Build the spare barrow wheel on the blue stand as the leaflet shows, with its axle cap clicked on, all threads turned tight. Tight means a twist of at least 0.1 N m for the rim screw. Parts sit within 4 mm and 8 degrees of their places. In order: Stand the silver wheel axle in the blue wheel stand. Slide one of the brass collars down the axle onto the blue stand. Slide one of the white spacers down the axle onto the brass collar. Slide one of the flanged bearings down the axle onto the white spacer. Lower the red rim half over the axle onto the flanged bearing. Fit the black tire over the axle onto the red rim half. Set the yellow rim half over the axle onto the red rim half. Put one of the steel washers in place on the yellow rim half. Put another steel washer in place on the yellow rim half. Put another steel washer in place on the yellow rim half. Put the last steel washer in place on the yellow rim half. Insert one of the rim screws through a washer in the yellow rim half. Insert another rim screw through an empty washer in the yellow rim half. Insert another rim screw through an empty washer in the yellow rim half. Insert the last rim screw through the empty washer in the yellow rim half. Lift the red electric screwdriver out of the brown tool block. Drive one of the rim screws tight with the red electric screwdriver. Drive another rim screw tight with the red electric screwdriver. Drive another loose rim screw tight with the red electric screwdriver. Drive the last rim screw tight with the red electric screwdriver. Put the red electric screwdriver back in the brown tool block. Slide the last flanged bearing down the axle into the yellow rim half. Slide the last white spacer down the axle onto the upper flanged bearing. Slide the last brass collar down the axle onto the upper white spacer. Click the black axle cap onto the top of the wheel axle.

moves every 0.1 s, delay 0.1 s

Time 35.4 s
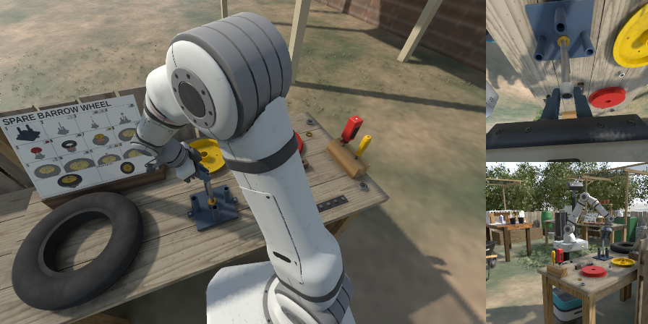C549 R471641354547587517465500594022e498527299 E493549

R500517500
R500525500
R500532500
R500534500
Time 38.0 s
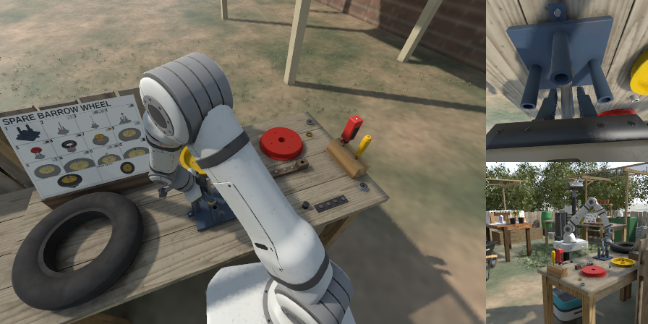C549 R471669354547587517465500594032e482541311 E493549

R501450499
R501449500
R501450500
R515459499500500499516
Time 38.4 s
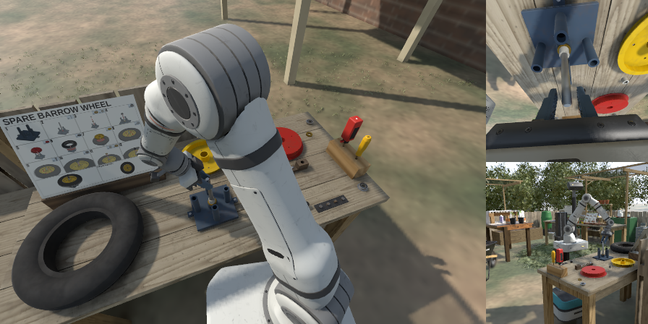C549 R471647354547587517465500594032e493530302 E493549

R538475497
R555491496
R562503497
R562510498
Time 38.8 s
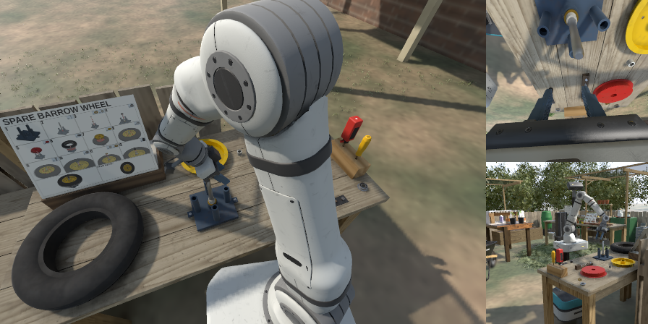C549 R489638353547587517465500594048e506523295 E493549

R562513499
R562514501
R562515502
R562516503
